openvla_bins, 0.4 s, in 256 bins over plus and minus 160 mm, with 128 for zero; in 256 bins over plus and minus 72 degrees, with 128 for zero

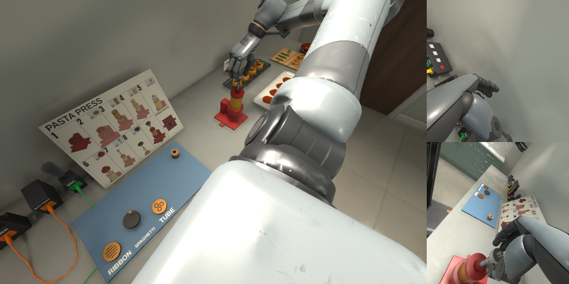R 108 -270 690, -2 56 83, -82 47 -33, 34, tips 17 22 123, 26 72 125, 6 73 125, -13 40 65. L -509 162 114, 7 -84 54, 93 -14 -34, 96, tips 17 13 122, 29 -106 123, 6 -107 125, -18 -107 121. Base. Head -56 55. Camera 681, 0 -57 -82

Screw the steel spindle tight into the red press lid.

129 127 128 129 89 71 90 128 128 128 128 128 128 128 128 128 128 129 129 128 128 128 128 128 128 255 128 128 128 128 128 128 128 128 128 128 128 128 128 128 128 128 128
